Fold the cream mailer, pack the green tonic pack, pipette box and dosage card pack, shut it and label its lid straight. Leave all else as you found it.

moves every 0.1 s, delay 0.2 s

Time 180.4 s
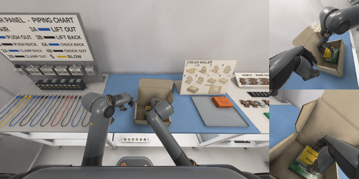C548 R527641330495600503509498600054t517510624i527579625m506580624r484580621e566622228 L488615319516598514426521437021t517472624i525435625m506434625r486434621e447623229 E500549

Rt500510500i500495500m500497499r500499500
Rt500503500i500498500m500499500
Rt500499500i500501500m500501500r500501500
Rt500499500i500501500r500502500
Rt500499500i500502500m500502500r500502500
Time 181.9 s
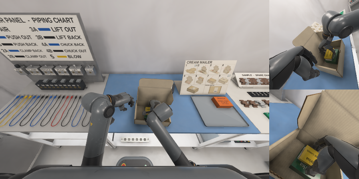C548 R527645330495600503509498600069t517504624i527589625m506589624r484589621e566622226 L488615319516598514426521437021t517472624i525435625m506434625r486434621e447623229 E500549

R499468498
R500471498
R500482499
hold
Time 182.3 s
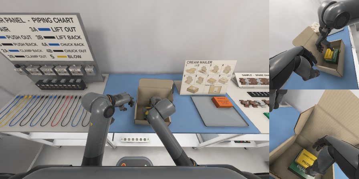C548 R527632329495600503509497600069t517504624i527589625m506589624r484589621e564623230 L488615319516598514426521437021t517472624i525435625m506434625r486434621e447623229 E500549

hold
hold
B496500500
B484500500
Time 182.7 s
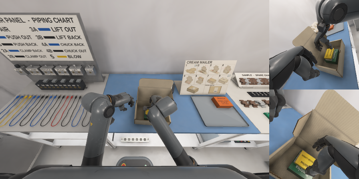C548 R527631329495600503509498600069t517504624i527589625m506589624r484589621e564623231 L488615319516598514426521437021t517472624i525435625m506434625r486434621e447623229 E500549

B469500500
B456500499
B449500499
B448500499
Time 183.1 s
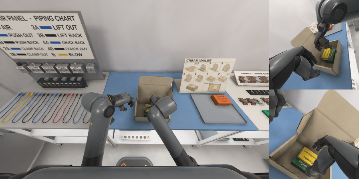C549 R527631328495600502509498600069t517504624i527589625m506589624r484589621e564623231 L488615319516598513425520437021t517472624i525435625m506434625r486434621e447623229 E500549

B456500499
B468500499
B484500499
hold
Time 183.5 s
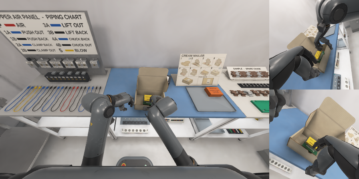C548 R527630330495600504509497600069t517504624i527589625m506589624r484589621e564623235 L488614320516598514426521437021t517472624i525435625m506434625r486434621e447623233 E500549

hold
hold
hold
hold
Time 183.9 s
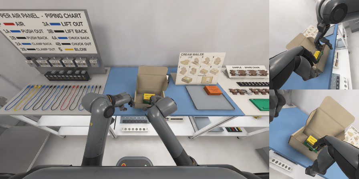C548 R527631329495600503509498600069t517504624i527589625m506589624r484589621e564623230 L488615319516598514426521437021t517472624i525435625m506434625r486434621e447623228 E500549

R500484509503500498500t500504500i500496500m500496500r500496500 B500500500
R500469522506500495500t500509500i499491500m500490500r501491500
R499463528507500494500t500512500i499488500m500488500r501488500e501498542
R499462528507501494500t500511500i499488500m500488500r501488500e503495544
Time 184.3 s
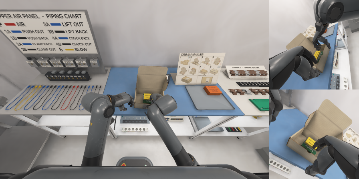C548 R527626333497600506508494599065t517506624i527587625m506587624r484587621e564623234 L488615319516598514426521437021t517472624i525435625m506434625r486434621e447623230 E500549

R500461527507501495500t500510500i499488500m500488500r501488500e505492546
R500460526507501495500t500509500i499495500m500495500r500495500e503489544
R501460526507501494500t500508500i500495500m500495500r500495500e498488541
R501461527507501494500t500501500m500498500e496487538
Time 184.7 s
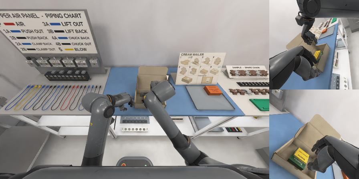C548 R527609345506598517509483598035t517519624i526571625m506571625r485572621e565621252 L488615319516598514425521437021t517472624i525435625m506434625r486434621e447623229 E500549

R502460527507501495500t500501500
R503461527507501495500t500502500i500498500
R504466530506501495500t501507499i500496499m500498500
R504472534506501496500t500501500i500500499m500499500
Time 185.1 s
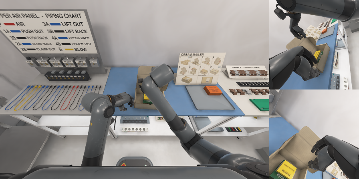C548 R529591356515595526508472596029t517523624i525568625m506569624r486568621e563615270 L488615319516598514426521437021t517472624i525435625m506434625r486434621e447623229 E500549

R504480539505501496500i500501500e493484524
R504488541504501496500
R503502531503501497500t500499500
R502513518
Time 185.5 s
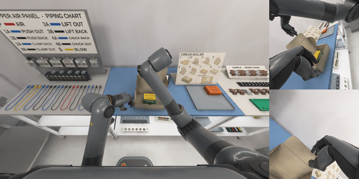C548 R531580373522592533508465593025t517526624i525567624m506568624r486568621e561607283 L488615319516598514426521437021t517472624i525435625m506434625r486434621e447623229 E500549

R501511507502500500500
R500504501
hold
hold
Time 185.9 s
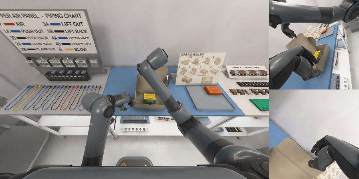C548 R531583380524591535508462592026t517525624i525568625m506568624r486568621e561605285 L487615319516598514425521437021t517472624i525435625m506434625r486434621e447623229 E500549

R499507500500500499500 L494502517498503502500t500502500i500498500m500498500r500498500e485503525
R499514499 L488504533497507503500e469502549
R499518501 L484504542496508503500i500498500m500498500e459497557
R500517502501501500500 L483505544496508503500e454489557
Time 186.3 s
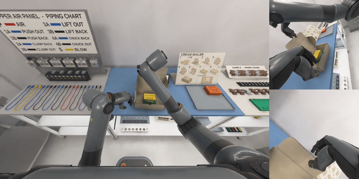C548 R531586380524590535508462592026t517525624i525568625m506568624r486568621e561607284 L485616326514598511422517440024t517473624i525433625m506433625r486433621e441624240 E500549

R500510500 L483504543496508504500e462484552
R500502498500500500500 L483503542496508504500e479482547
L484504542497508504500
Rt500503500i500497500m500497500r500497500 L485505542497508504500
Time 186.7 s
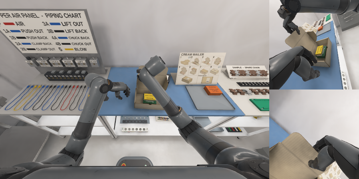C548 R531591380525590536508461592026t517525624i525568625m506568624r486568621e563608281 L479617342509600503415509448025t517474624i525432625m506432625r486432621e428620258 E500549

Rt500505500i500495500m500495500r500495500 L486505540497508504500
Rt500505500m500495500r500494500 L487503534498507504500
R500500500t500505500i500495500m500495500r501494500 L492501520
Rt500504500i500495500m500495500r501494500 L498500506501501501500
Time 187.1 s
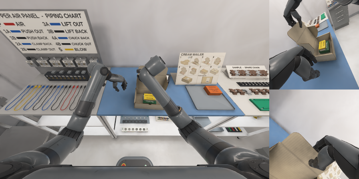C548 R531591380525590536508462592018t517529624i525564625m506563625r486564621e562608281 L471620362502600496408501460025t517474624i525432625m506432625r486432621e424608280 E500549

Rt500504500i500495500m500495500r501494500
Rt500504500i500495500m500495500r501494500
Rt500505500i500495500m500495500r501494500
Rt500501500i499494500m500495500r500499499
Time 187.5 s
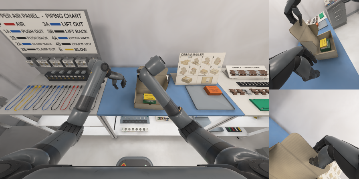C548 R531590380524590536508461592007t517534624i524558625m506557625r487557622e562608282 L471620364501600497408500461025t517474624i525432625m506432625r486432621e424608282 E500549

Rt500505498i500497499m500499499r500497499 L500501500
Rt502516495i499493497m500497498r500496498
Rt503525489i499489494m500495496r500495498
Rt504527488i499488494m500493496r500494497
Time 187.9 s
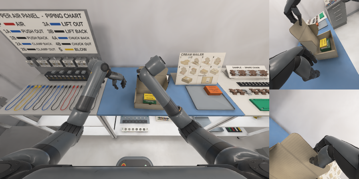C548 R531591380524590535508462592001t517536623i524552624m506554624r487556622e562608282 L471620364502600497408500461025t517474624i525432625m506432625r486432621e424608281 E500549

Rt504526488i499487494m500492496
Rt504525489
hold
R499499492504500500500
R497501478510500499500
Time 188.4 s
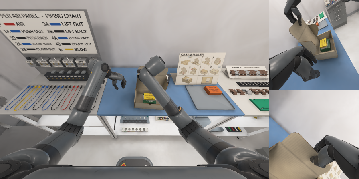C548 R531591380524590535508462592000t516538623i524552624m506554624r487556621e562608281 L471620364502600497408500461025t517474624i525432625m506432625r486432621e424608281 E500549

R497503471514501499500
R498505474517501499500
R499507479518500498500 L500500499
R498508482518500498500
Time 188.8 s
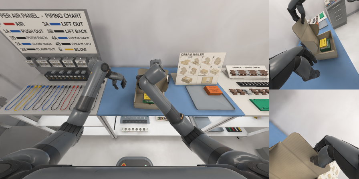C548 R530591373525585546508451587000t516538623i524552624m506554624r487555621e566613273 L471620364502600497408500461025t517474624i525432625m506432625r486432621e424608281 E500549

R499510485517500499500e519505472
R499512487517500499500e519502475
R499515489518500499500
R499517491518500499500
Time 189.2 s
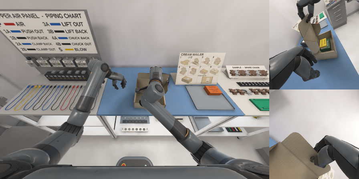C548 R530593365527568568506429570000t516538623i524552624m506554624r487556621e574617259 L471620364502600497408500461025t517474624i525432625m506432625r486432621e424608281 E500549

R500520494517501498500
R500523499517501498500
R501525503516500499500
R501525505516500499500t505522490i499484492m500491496
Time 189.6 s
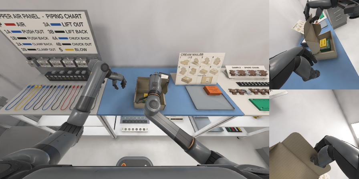C548 R529596361529546584504412547000t516540622i524553624m506554624r487556621e580617251 L471620364502600497408500461025t517474624i525432625m506432625r486432621e424608282 E500549

R501526507517500499500
R501528509517500499500t504523490r500498499
R501523509513500499500t502512496i499492497m500497499r500500501
R501515507t500501500i500499500m500499500r500501501
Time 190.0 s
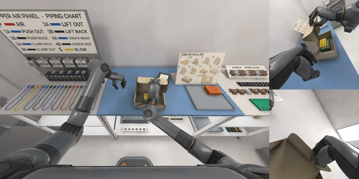C548 R529604361530522593502403522000t517539623i524554624m506553623r487552620e583615252 L471620364501600497408500461025t517474624i525432625m506432625r486432621e424608281 E500549

R501509505499500500500t499500500i500499500m500500499r500502500
R501505504t499499499i500499499m500499498r500502500
Rt500499499i500499499m500500499r500503500
Rt500498499i500499498m500501499r500503500
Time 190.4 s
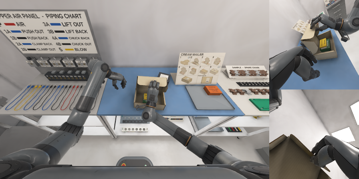C548 R529609362529509595501400509004t517537623i524558626m506557625r487554620e582615256 L471620364501600497408500461025t517474624i525432625m506432625r486432621e424608281 E500549

Rt500491501i501507499m500508500r499508500
Rt500486501i501513499m500516500r499514500
Rt500482501i502519499m500521500r498518501
Rt500485500i502519498m500517499
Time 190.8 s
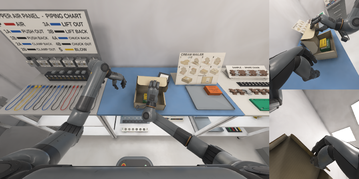C548 R529609362529510595501400510011t517534622i525562625m506560624r486558620e582615256 L471620364501600497408500461025t517474624i525432625m506432625r486432621e424608281 E500549

Ri501514498m500509499r499509500
Ri500503500m500501500r499508499
Ri500495502m500498501
Rm500497501
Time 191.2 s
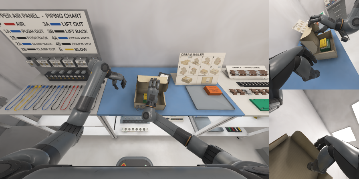C548 R529610363530510595501401510052t517515623i527586623m506582623r484580621e582615256 L471620364502600497408500461025t517474624i525432625m506432625r486432621e424608281 E500549

Rr500499500
Ri500496500m500496500r500497501
R501497503495500500500r500497501
R501488507488500501500i500496500r500498500
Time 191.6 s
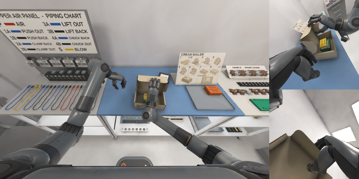C548 R529609363530510595501401510051t517514623i527582625m506581625r484583620e582615256 L471620364502600497408500461025t517474624i525432625m506432625r486432621e424608281 E500549

R501482508483500502500
R500481506481500502500m500498500r500499500
R499481504481500501500m500499500
R500481501482500501500i500501500m500501500e489505497
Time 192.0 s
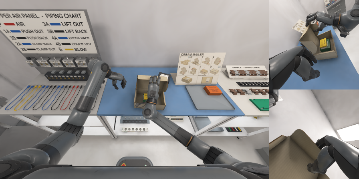C548 R530605365529529591503404529048t517514623i526578625m506579625r484580621e581616253 L471620364502600497408500461025t517474624i525432625m506432625r486432621e424608281 E500549

R500481498482501502500e487505501
R500481495481501501500
R499482492481500501500i500501500
R499482491482500501500
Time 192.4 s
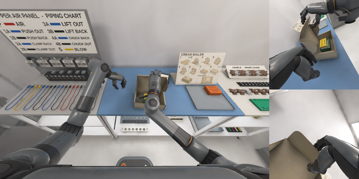C548 R530598365529552581505415552048t517514623i526578625m506579625r484580621e577618252 L471620364502600497408500461025t517474624i525432625m506432625r486432621e424608281 E500549

R499484491482500501500
R499486491481500501500
R500487495481500503500e479495526
R500487503481498505500e488489535
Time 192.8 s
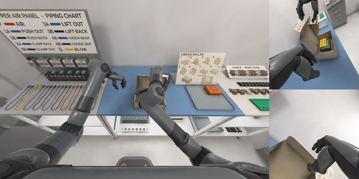C548 R529591361527573563507433574048t517514623i526579625m506579625r484580621e569619257 L471620364502600497408500461025t517474624i525432625m506432625r486432621e424608281 E500549

R500487510482497507500e493484538
R501489515484497508500e497481538
R501494521484497509500e497480534
R501498529484498511500e493480532
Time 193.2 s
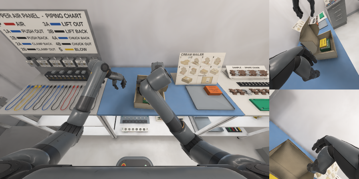C548 R529587361519589541508457590048t517514623i526579625m506579625r484580621e563615271 L471620364502600497408500461025t517474624i525432625m506432625r486432621e424608281 E500549

R501505535487498509500e497480528
R502512538490499506500e503481523
R503512531494500504500e503486516
R502506515
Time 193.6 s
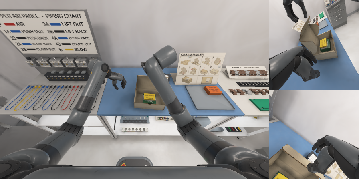C548 R529587374504598517508482598048t517514623i526579625m506579625r484580621e562604287 L471620364501600497408500461025t517474624i525432625m506432625r486432621e424608281 E500549

hold
hold
hold
hold
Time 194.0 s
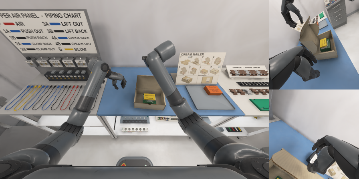C548 R529589380501599514509486599048t517514623i526579625m506579625r484580621e562602289 L471620364501600497408500461025t517474624i525432625m506432625r486432621e424608281 E500549

hold
R500501501
hold
hold
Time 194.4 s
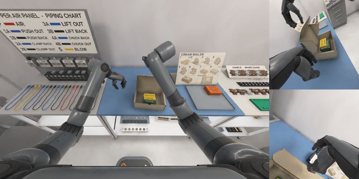C548 R529589380501599514509486599048t517514623i526579625m506579625r484580621e562602289 L471620364502600497408500461025t517474624i525432625m506432625r486432621e424608281 E500549

R500511491499501500500t500501500r500499500
R500523483498502500500t500503500i500497500m500497500r500497500
R499526479496501500500t501505500m500498500
R498526479493500500500t501512499i499493499m500497499r500496500
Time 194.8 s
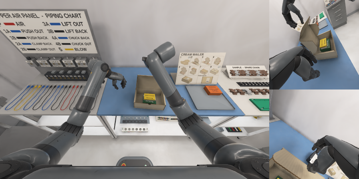C548 R529591379502599513509487599048t517514623i526579625m506579625r485579621e562604287 L471620364502600497408500461025t517474624i525432625m506432625r486432621e424608281 E500549

R498530483491500501500t501520497i499489498m500494499
R498532487492500501500t501519496i499489498m500493499
R499531487t500492502i500503501m500499501
R499529485502500499500t500483503
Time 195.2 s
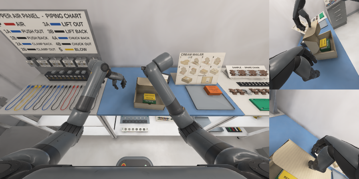C548 R529604369501600503510497599024t517531621i526569623m506573624r485575621e562610279 L471620364502600497408500461025t517474624i525432625m506432625r486432621e424608282 E500549

R499528482510500499500t500482503i501506502
R499526479515500498500t500489501i500504501m500502500r500501500
R499525479518500498500i500502500
R498524481518500498500t501497500i500503500m500502500r500502500
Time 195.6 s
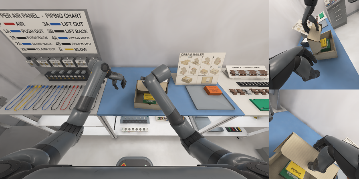C548 R528615362502599511511489599044t516514624i526576625m506575625r485575621e566617263 L471620364502600497408500461025t517474624i525432625m506432625r486432621e424608281 E500549

R498527483518500498500t501500500i500502499m500502500r500502500
R498530485517500498500t501500500i500504500m500504500r500503500e516502456
R498530489512499499500t500502500i500502500r500503500
R499527492506499500500t500501500i500499500m500499500r500500499
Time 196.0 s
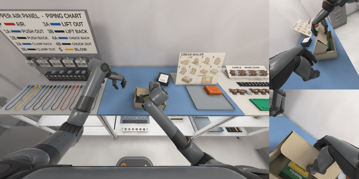C548 R527624356505594534510465593053t517509624i526579625m506578625r485576621e571621248 L471620364502600497408500461025t517474624i525432625m506432625r486432621e424608281 E500549

R499518495497500501500t500501500r500499500
R499511496489500501500t500501500i500498500m500498500
R498504496484500501500t500501500i500501500m500499500r500501501
R498500495483500501500t501500500i500502500m500501500r500503500
